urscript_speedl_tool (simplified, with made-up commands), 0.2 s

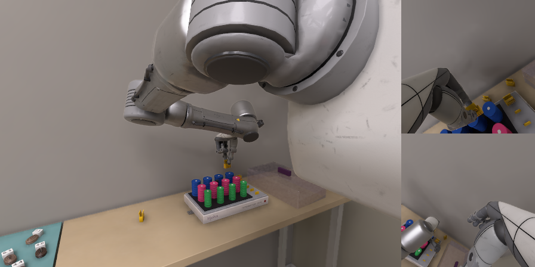R 248 -64 778, 0 100 0, -43 0 90, 104, tips 9 -10 133, 25 112 135, 7 113 135, -11 113 131. L 101 298 865, -2 100 3, 47 4 -88, 1, tips 16 -38 134, 17 -61 136, 7 -49 68, -11 -46 60. Base. Camera 466, -1 21 98, 100 2 0

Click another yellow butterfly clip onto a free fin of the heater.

right: speedl(in_tool([-0.002, -0.001, 0.000, 0.00, 0.00, 0.00]), a=5)
right: rq_move(0)
right: set_thumb([0.000, 0.000, 0.000])
right: set_index([0.000, 0.000, 0.000])
right: set_middle([0.000, 0.000, 0.000])
right: set_ring([0.000, 0.000, 0.000])
left: speedl(in_tool([0.208, 0.017, 0.048, 0.00, 0.00, 0.00]), a=5)
left: rq_move(255)
left: set_thumb([0.000, 0.000, 0.000])
left: set_index([0.000, 0.000, 0.000])
left: set_middle([0.000, 0.000, 0.000])
left: set_ring([0.000, 0.000, 0.000])
set_base([0.000, 0.000, 0.00])
